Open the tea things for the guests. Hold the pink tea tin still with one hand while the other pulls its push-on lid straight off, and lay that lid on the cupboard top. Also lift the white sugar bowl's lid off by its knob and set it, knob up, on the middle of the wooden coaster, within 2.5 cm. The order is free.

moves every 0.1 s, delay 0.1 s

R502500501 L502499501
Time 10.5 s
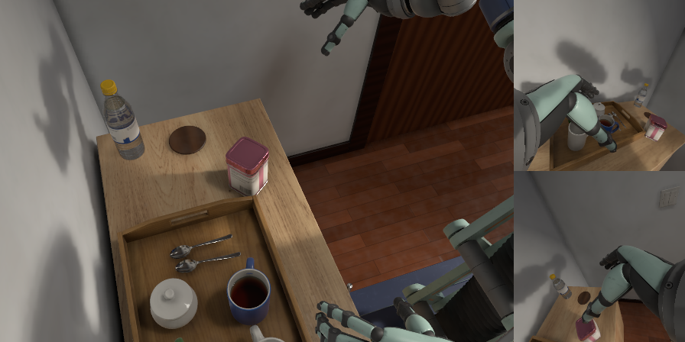C554 R526619412428568486479498598096t515488623i521606624m504606625r487607622e595588471 L536648300469562572595526518096t515512623i521394624m504394625r487393622e627682237

R502499501m500498500
Ri498500500m500481499r500489501
Ri496500500m500456485r500458494 L501499500
Ri495500500m502444462r502436467
Rm502457456r503447447
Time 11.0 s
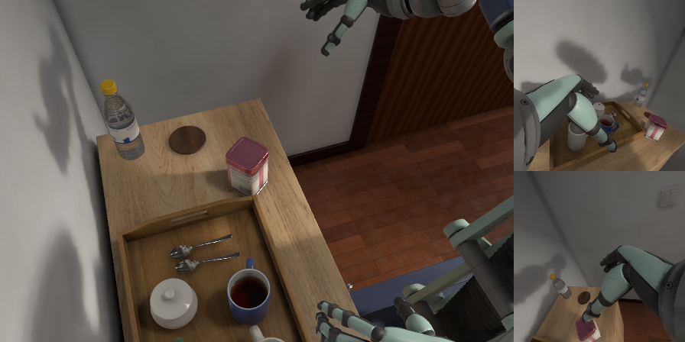C554 R526619412428568486479498598093t515488623i519606624m504586623r487592623e595588471 L536648300469562572595526517096t515512623i521394624m504394625r487393622e627682237

Ri498500500m502481467r502475456
Rr501496477
Rm500499493r500499493
Ri499500500m500500496r500500495
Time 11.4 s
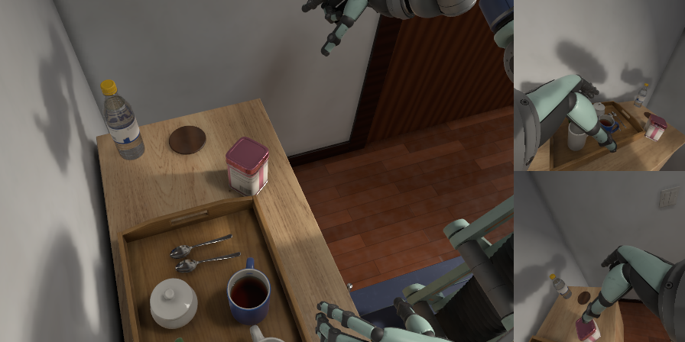C554 R526619412428568486479498598072t515488623i516605624m506544579r490540571e595588471 L536648299469562572595526517096t515512623i521394624m504394625r487393622e627682237

R496504506499498500500t500503501i499496501r500501496e496502498
R486511513498495501500t500507501i500493501e497520508
R476518521497493501500t500510501i500490501e496544517
R469524528496491501500t500511500i500490500
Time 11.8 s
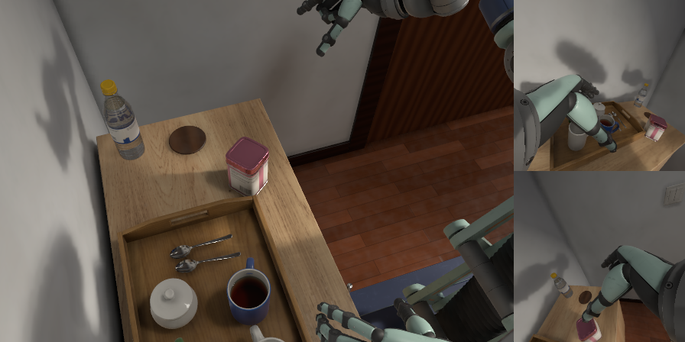C554 R523621414428567483475499597067t515490624i515601625m506544575r490540566e596593475 L536648299469562572595526517096t515512623i521394624m504394625r487393622e627682237

R467526531495490502500t500510500i500490500
R468525528495490502500t500511500i500490500
R468526524496490502500t500511500i500489500
R465528522497489502500t500512500i500493500
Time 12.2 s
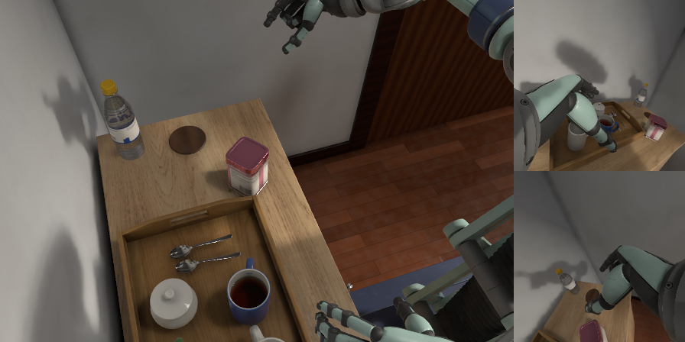C554 R509632425431564467461505592047t515504624i515588625m506544575r490540566e595634481 L536648300469563572595526517096t515512623i521394624m504394625r487393622e627682237

R463531518497487502500t500505500i500494500
R462533511496486502500t500503500i500495500
R464533500497485502500t500503500e494499498
R468532488499486502500i500498500e484491496
